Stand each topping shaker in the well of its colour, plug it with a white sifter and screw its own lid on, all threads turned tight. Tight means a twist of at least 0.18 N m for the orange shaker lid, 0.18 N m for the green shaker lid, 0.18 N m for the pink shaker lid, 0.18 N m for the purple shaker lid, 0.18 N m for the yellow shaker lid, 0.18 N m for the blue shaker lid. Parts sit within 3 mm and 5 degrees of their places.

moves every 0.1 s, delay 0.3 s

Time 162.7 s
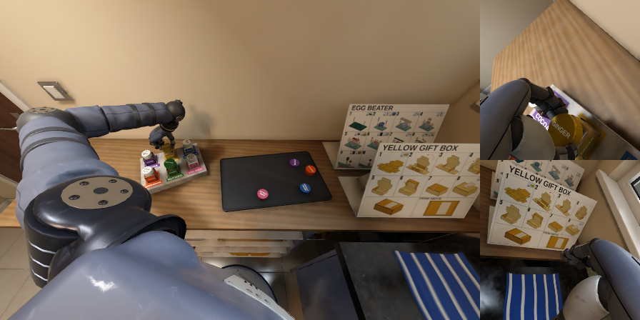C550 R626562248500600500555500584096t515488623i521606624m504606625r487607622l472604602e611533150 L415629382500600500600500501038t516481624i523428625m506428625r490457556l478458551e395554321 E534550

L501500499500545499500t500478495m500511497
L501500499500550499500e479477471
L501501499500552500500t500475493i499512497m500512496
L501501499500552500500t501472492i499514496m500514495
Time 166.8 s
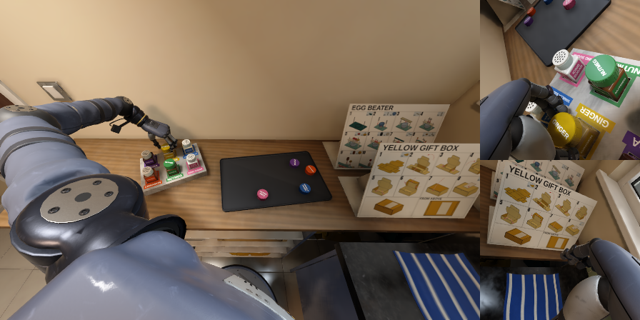C550 R626562248500600500555500584096t515488623i521606624m504606625r487607622l472604602e610533149 L414629381500600500400500503048t515486624i524423625m505422626r490457557l478458551e389549314 E534550

L501499500501462500500r500500502l500500502
L501500500501474499500r500500502l500500502
L501500501500482499500
L500500501500484500500r500501501
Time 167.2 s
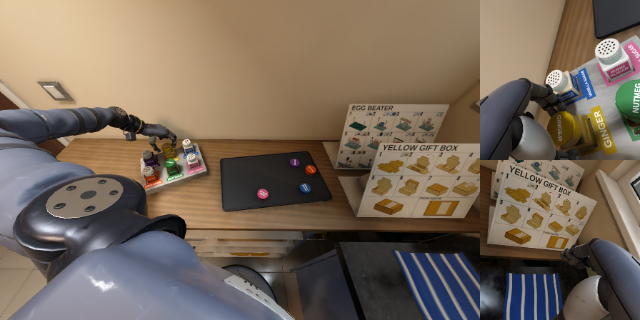C550 R626562248500600500555500584096t515488623i521606624m504606625r487607622l472604602e611534150 L415629381499600500422499438051t515487624i524420625m506420626r490459563l479461558e382542301 E534550

L499500500500483500500r500501501
L500500500500483500500
L501500500500484500500e509480510
L501500500500487500500
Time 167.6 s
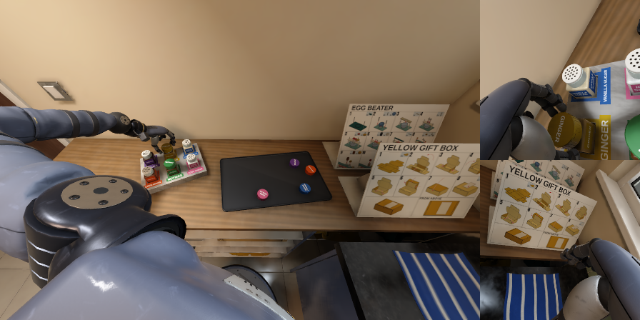C550 R626562248500600500555500584096t515488623i521606624m504606625r487607622l472604602e611533150 L415629381500600500446500416051t515487624i524420625m506420626r490459565l478461559e382536299 E534550

L501500499500488500500
L500500499499488499500
L499499501500488499500
L499500500500488500500
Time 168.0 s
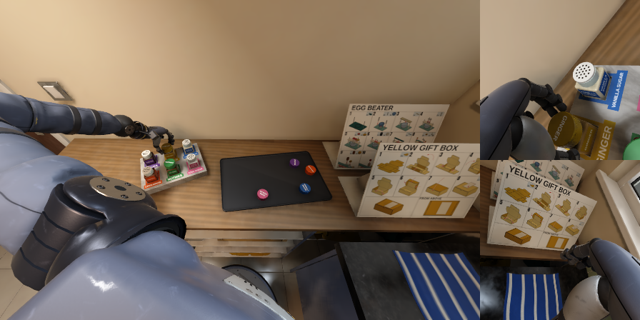C550 R626562248500600500555500584096t515488623i521606624m504606625r487607622l472604602e610533150 L415629381500600500467500406051t515487624i524420625m506420626r490460566l479461560e385528303 E534550

L500500501500489501500
L501500501500489500500
L500500500500488500500
L500501500500481500500
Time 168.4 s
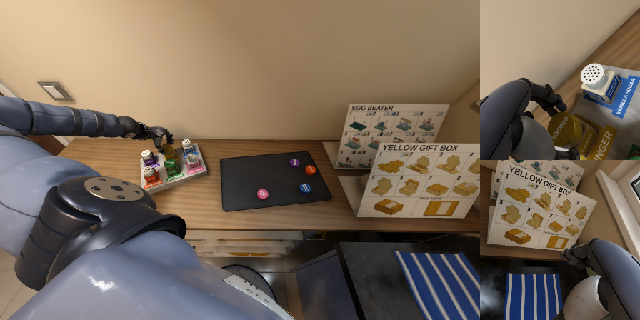C550 R626562248500600500555500584096t515488623i521606624m504606625r487607622l472604602e611533150 L415629381501600500484500401051t515487624i524420625m506420626r490460566l479461560e384530301 E534550

L500500500500465500500
L500500501500453500500
L500500501500449500500
L501500501500449500500
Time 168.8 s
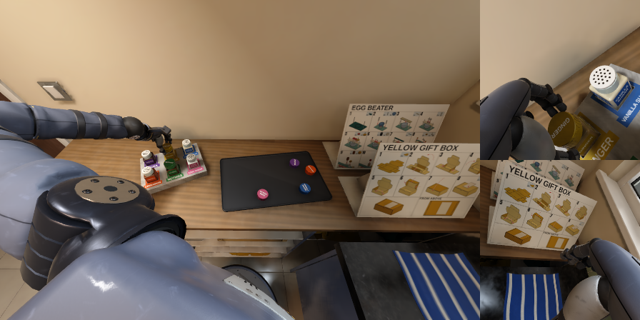C550 R626562248500600500555500584096t515488623i521606624m504606625r487607622l472604602e611533150 L415629381500600500506500400051t515487624i524420625m506420626r490460566l479461560e383533301 E534550

L501500501499448501500
L500500500499448500500
L500501499499449500500
L500501499499459500500
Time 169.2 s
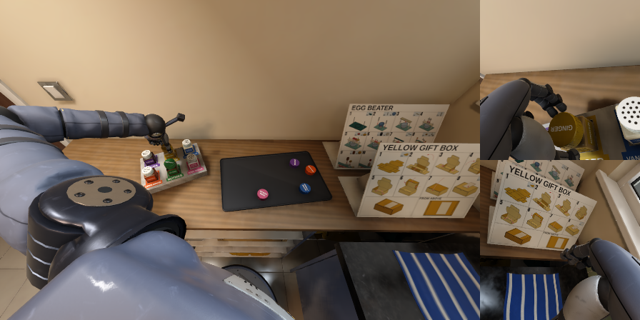C550 R626562248500600500555500584096t515488623i521606624m504606625r487607622l472604602e611533150 L415629382501600501572500430051t515487624i524420625m506420626r490460566l479461560e386543309 E534550

L501501500499479500500
L501500500499494500500
L500500499
hold
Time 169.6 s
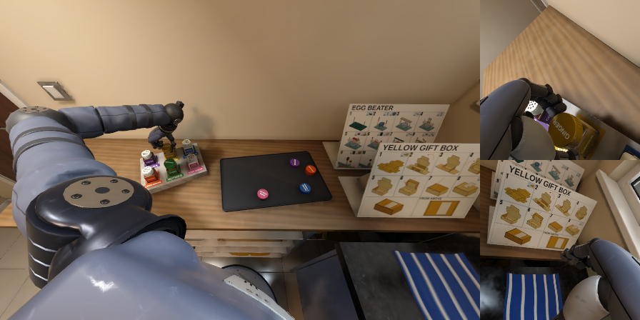C550 R626562248500600500555500584096t515488623i521606624m504606625r487607622l472604602e611533149 L415629382500600501600500495051t515487624i524420625m506420626r490460566l479461560e394553320 E534550

Lt500495500i500505500m500506500
hold
Lt500495500i500505500m500506500
Lt500496500i500505500m500501500
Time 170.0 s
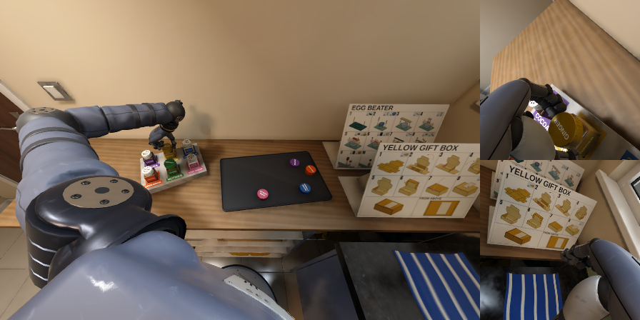C550 R626562248500600500555500584096t515488623i521606624m504606625r487607622l472604602e611533150 L415629382500600500600500501051t515487624i524420625m506420626r490460566l479461560e395554321 E534550

Lt500496500i500505500
Lt500499500i500501500m500502500
L501500500t500490498i499505499m500507498r500500499l500500499
Lt501479495i498510497m500512496r500500497l500500497
Lt502471492i498514497m499515495l501500497
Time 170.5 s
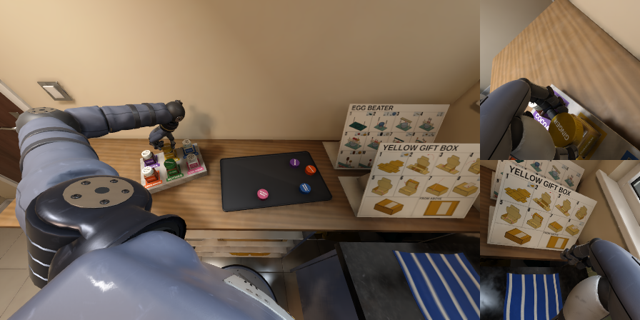C550 R626562248500600500555500584096t515488623i521606624m504606625r487607622l472604602e611533150 L415629382500600500600500501041t515482625i524427626m506425626r490460566l479461560e395554321 E534550

Lr500500497
L500499500500506500500t502472492i498515497m500515495r500500497l501499498
L500499500500520500500l500500498
L500500499500534500500r500500497l500500498
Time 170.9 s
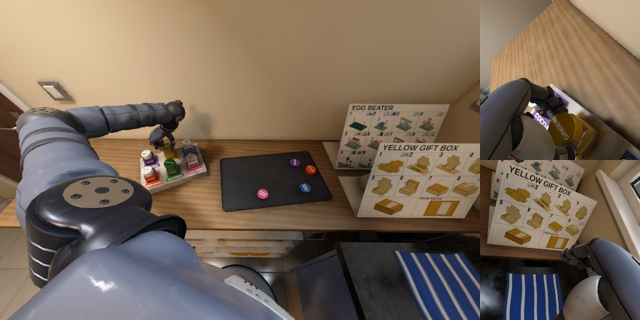C550 R626562248500600500555500584096t515488623i521606624m504606625r487607622l472604602e611533150 L415629382500600500600500501037t515479624i524427625m506427625r490460563l479460557e395554321 E534550

L500500499500544500500r500500497l500500498
L500500499500549500500
L500500499500551500500r500499498l500499498
L500500499500551499500
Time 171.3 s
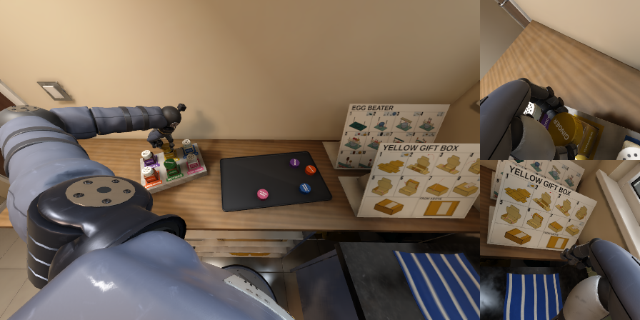C550 R626562248500600500555500584096t515488623i521606624m504606625r487607622l472604602e611533150 L415629382500600500593500464037t515480624i524428625m506427625r490460560l479460554e391550317 E534550

L500500499500551499500
L500500499500546500500r499499499l500499499e493481481
L500500499500537500500
L500500499500529499500
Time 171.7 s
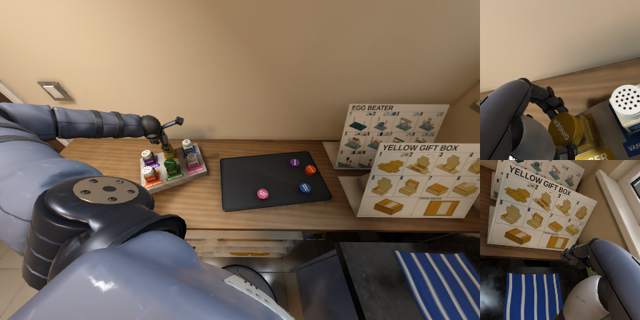C550 R626562248500600500555500584096t515488623i521606624m504606625r487607622l472604602e611533150 L415629381500600499542500409037t516479624i524428625m506427625r490459558l478459552e385538306 E534550

L499501499500526499500r500499499l500500499
L499500499500522499500
L500500500500515500500
L499500501500510501500e507492509
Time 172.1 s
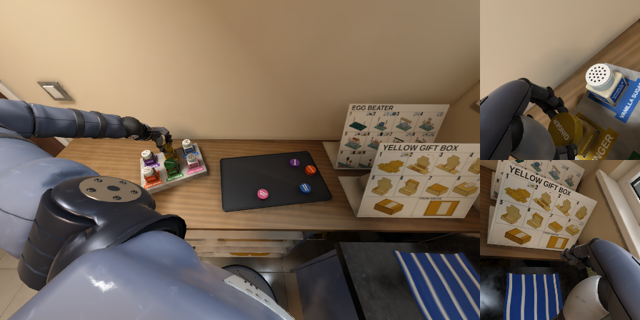C550 R626562248500600500555500584096t515488623i521606624m504606625r487607622l472604602e611533150 L415629381500600500488500401037t515479624i524428625m506427625r490459557l478458552e383531301 E534550

L499500500500508500500
L499500499500509500500
L500500499500510500500
L500500499500510500500
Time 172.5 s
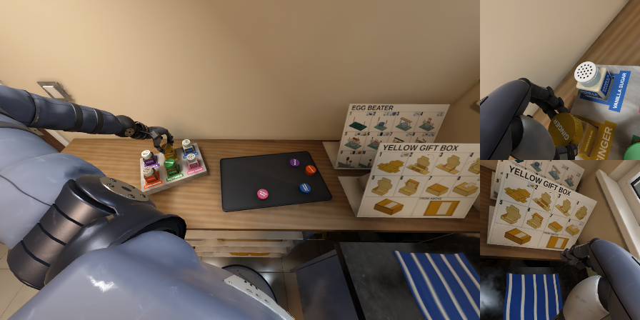C550 R626562248500600500555500584096t515488623i521606624m504606625r487607622l472604602e610533149 L414629381499600500467500406037t516479624i524428625m506427625r490458556l478458551e387525305 E534550

L500500499500510500500
L500500500499509500500
L500500500499509500500
L500500499500509500500
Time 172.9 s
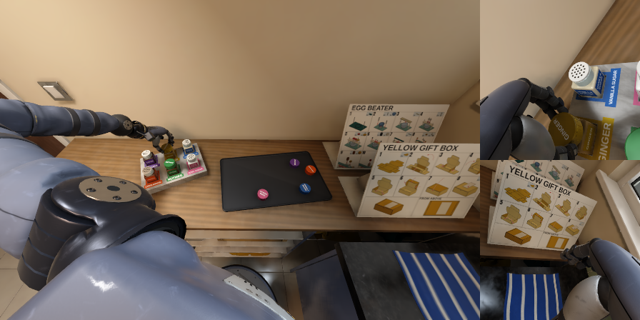C550 R626562248500600500555500584096t515488623i521606624m504606625r487607622l472604602e611533150 L415629381500600501454501411037t516479624i524428625m506427625r490458556l478458551e383532301 E534550

L500500499500513501500
L499500499500523501500
L499500499500533500500
L499500500500540500500
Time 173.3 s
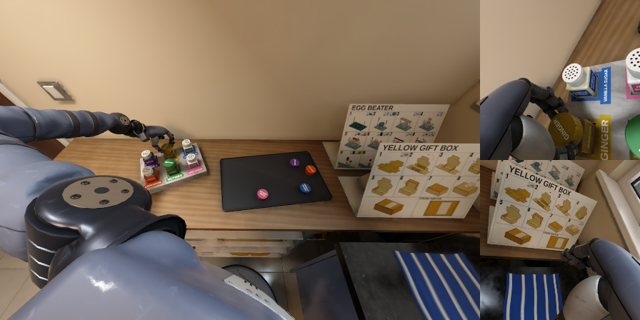C550 R626562248500600500555500584096t515488623i521606624m504606625r487607622l472604602e611533150 L415629381500600500442500418037t516479624i524428625m506427625r490458556l478458551e382536299 E534550

L499500500500546500500
L499500500500550500500t500472492m500515496r500499499
L500500500500551501500
L500500500500542501500
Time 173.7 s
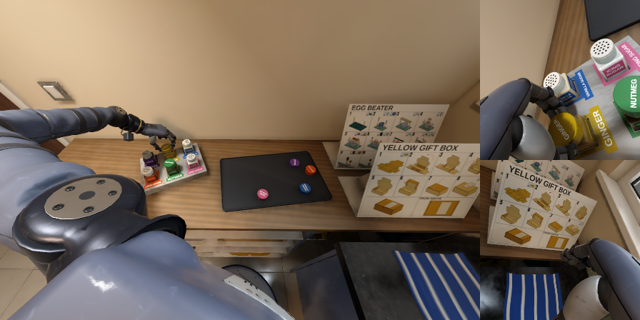C550 R626562248500600500555500584096t515488623i521606624m504606625r487607622l472604602e611533150 L415629381500600500409500458037t516479624i524428625m506427625r490458556l478458551e383544303 E534550

L500500500499521500500
hold
hold
hold
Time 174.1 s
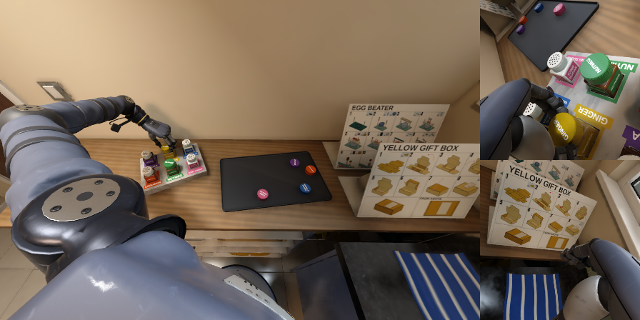C550 R626562248500600500555500584096t515488623i521606624m504606625r487607622l472604602e610533149 L414629381501600501403500522037t514479624i524428625m506427626r490457555l478458551e392550318 E534550

Lt502480495i499511497m500512496
Lt502481496m500511497
Lt501489498i499506499m500506498
L499500499t500498500i499500500m500501500
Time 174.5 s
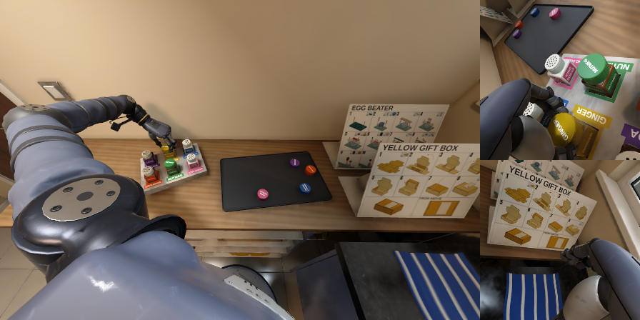C550 R626562248500600500555500584096t515488623i521606624m504606625r487607622l472604602e611533150 L415629381501600500403501523037t514479624i524428625m506427626r490457555l478458551e393551319 E534550

Lt500501500i499498500m500498500
Lt500502500i500497500m500497500
L500500500500494500500t500503500i500497500m500497500
L500500500500481500500t500506500i500494500m500494500r500501502l500501501
L500500500500467500500t501504500r500502504l500501504
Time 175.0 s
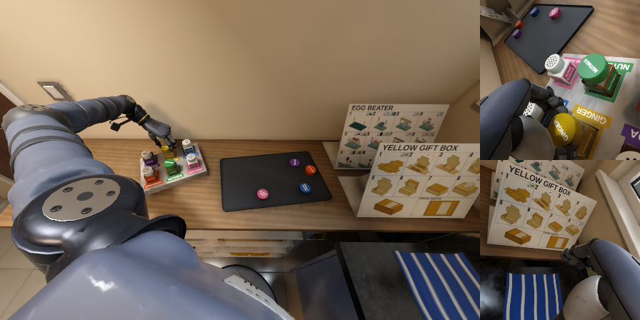C550 R626562248500600500555500584096t515488623i521606624m504606625r487607622l472604602e611533150 L414629381500600500403500523041t514481625i524426625m506425626r490457555l478458551e393551319 E534550

L500500499500456500500i500497500m500498500r500502507l501502506
L500499499501452500500l501500504
L501499499501453500500l500500503
L501499500500457500500m500501499r500500502l500500502
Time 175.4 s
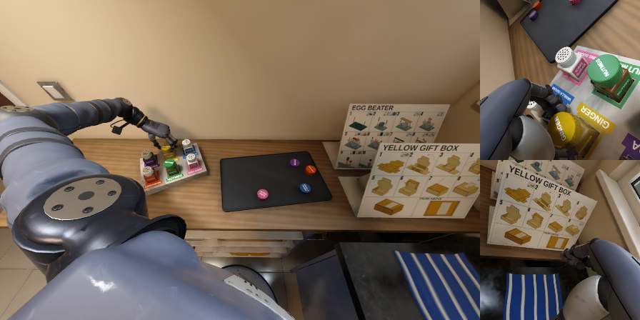C550 R626562248500600500555500584096t515488623i521606624m504606625r487607622l472604602e611533149 L414630381500600500400500496051t514486624i524421625m506419626r490458557l478459552e389548313 E534550

L501499500500468500500r500500502
L501499501501479500500r500500502l501500501
L501500501501484500500r500500502l501500501
L500500500500485500500
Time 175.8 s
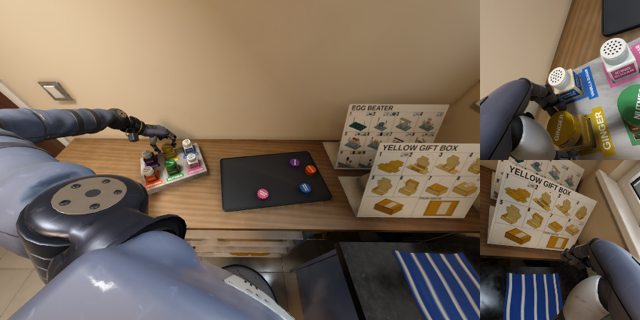C550 R626562248500600500555500584096t515488623i521606624m504606625r487607622l472604602e611533150 L414630381500600499426499433052t515487624i524420625m506420626r490459563l478460557e382540301 E534550

L500500500500485500500l500501501
L500500500500484500500
L500500500500485500500e510481511
L501500500500488499500
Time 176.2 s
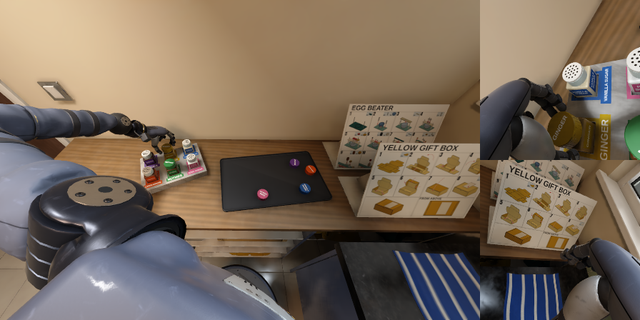C550 R626562248500600500555500584096t515488623i521606624m504606625r487607622l472604602e611533150 L414629381499600500448500415051t515487624i524420625m506420625r490459565l479460558e382534300 E534550

L501500499500490499500
L500501499500490500500e500500500
L499500501500490500500
L499500500500490500500
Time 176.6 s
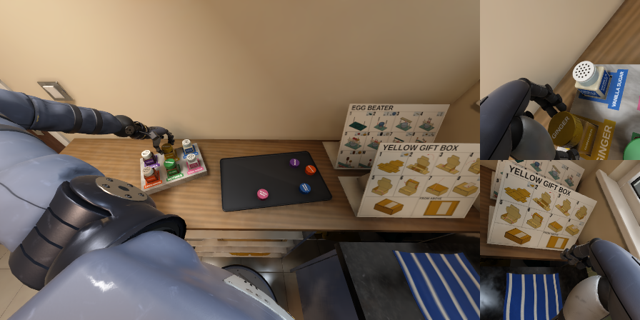C550 R626562248500600500555500584096t515488623i521606624m504606625r487607622l472604602e610533150 L415629381500600500467500406051t515487624i524420625m506420625r490460566l478461559e386526304 E534550

L500500500500490500500
L500500501500490500500
L500500500500490500500
L500500500500490500500
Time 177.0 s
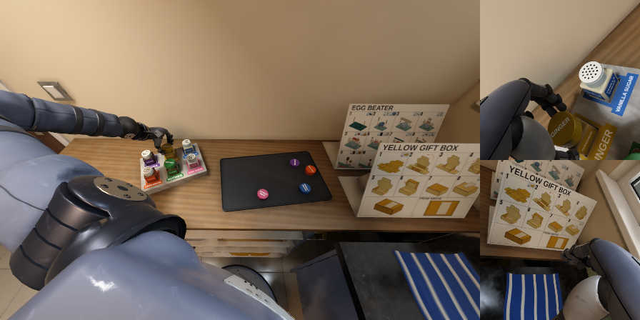C550 R626562248500600500555500584096t515488623i521606624m504606625r487607622l472604602e611533150 L415629381500600500481500402051t515487624i524420625m506420625r490460566l478461559e385528303 E534550

L500500500500487500500
L500500500500473500500
L501500501500458500500
L501500501500450500500
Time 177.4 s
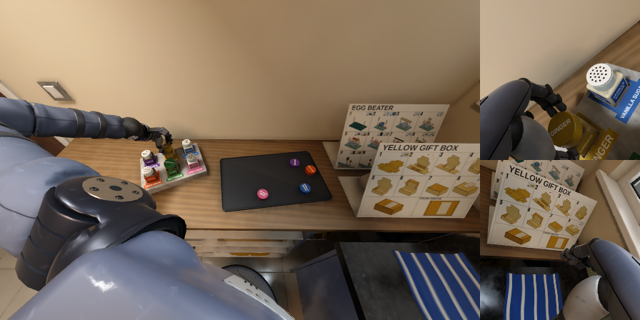C550 R626562248500600500555500584096t515488623i521606624m504606625r487607622l472604602e611533150 L415629381500600500496500400051t515487624i524420625m506420625r490460566l478461559e384531302 E534550

L500500501500448500500
L500500501499448500500
L500501500499448500500
L500501500499449501500
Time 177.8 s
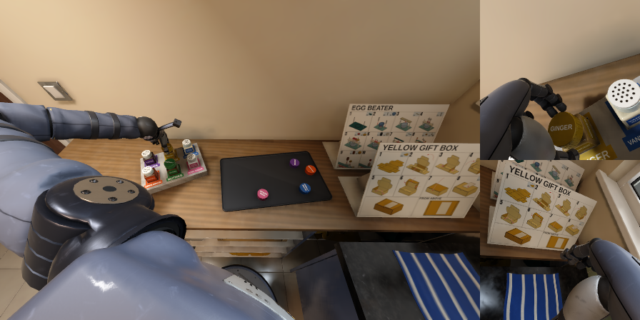C550 R626562248500600500555500584096t515488623i521606624m504606625r487607622l472604602e611533150 L415629382501600501550500414051t515487624i524420625m506420625r490460566l478461559e384538306 E534550

L501501499499452501500
L501500499499470500500
L501500499499490500500
L500500499
